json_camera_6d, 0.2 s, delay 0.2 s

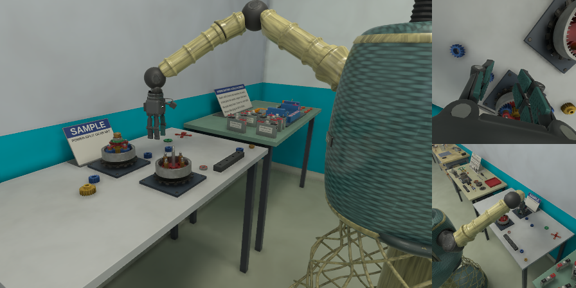R -254 -46 1174, -4 95 32, -22 30 -93, 48. Base. Camera 483, 3 -94 -33
{"arm": {"position": [-0.254, -0.046, 1.174], "rotation": [0.974, 0.108, -0.199, -0.223, 0.304, -0.926], "gripper": 0.048}, "base": [0.000, 0.000, 0.000]}

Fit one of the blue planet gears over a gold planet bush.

{"arm": {"position": [-0.294, -0.012, 1.229], "rotation": [0.915, 0.168, -0.367, -0.401, 0.288, -0.869], "gripper": 0.048}, "base": [0.000, 0.000, 0.000]}
